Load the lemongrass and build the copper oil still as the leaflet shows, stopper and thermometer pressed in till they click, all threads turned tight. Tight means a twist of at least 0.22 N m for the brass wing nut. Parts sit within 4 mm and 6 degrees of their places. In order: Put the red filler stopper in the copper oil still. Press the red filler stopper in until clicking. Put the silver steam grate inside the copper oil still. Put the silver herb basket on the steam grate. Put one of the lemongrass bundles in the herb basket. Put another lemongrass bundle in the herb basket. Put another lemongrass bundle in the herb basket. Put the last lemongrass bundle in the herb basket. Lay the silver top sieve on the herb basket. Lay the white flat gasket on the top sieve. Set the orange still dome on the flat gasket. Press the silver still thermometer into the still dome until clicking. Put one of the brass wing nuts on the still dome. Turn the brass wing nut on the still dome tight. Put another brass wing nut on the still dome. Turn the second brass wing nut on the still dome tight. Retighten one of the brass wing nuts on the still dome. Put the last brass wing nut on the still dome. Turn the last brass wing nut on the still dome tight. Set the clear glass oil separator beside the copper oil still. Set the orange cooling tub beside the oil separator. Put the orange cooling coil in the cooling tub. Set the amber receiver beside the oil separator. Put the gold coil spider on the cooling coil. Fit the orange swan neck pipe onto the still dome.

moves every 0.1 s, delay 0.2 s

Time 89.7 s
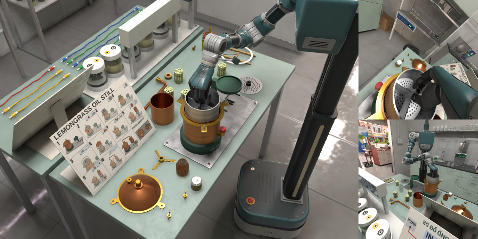C547 R519749512499600497445497416010t514531624i523555625m506556625r490543556l478542551e579730594

hold
hold
R501503500500500499500
R501508500
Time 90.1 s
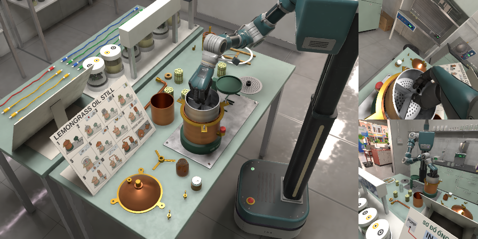C547 R519749512499600497445497416010t514531624i523555625m506556625r490543556l478542551e579730594

R501511500
R501512499
R501516499
R501520499
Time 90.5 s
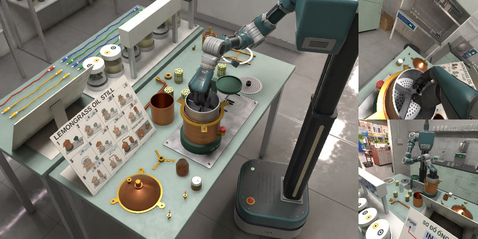C547 R519754512501600497445497416010t514531624i523555625m506556625r490543556l478542551e581730595

R501526499
R501530499
R501529499
R501524499
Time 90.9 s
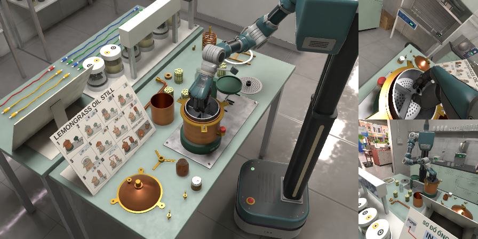C547 R519763512501600497445498416010t514531624i523555625m506556625r490543556l478542551e583732595

R501517499
R501511499
hold
hold
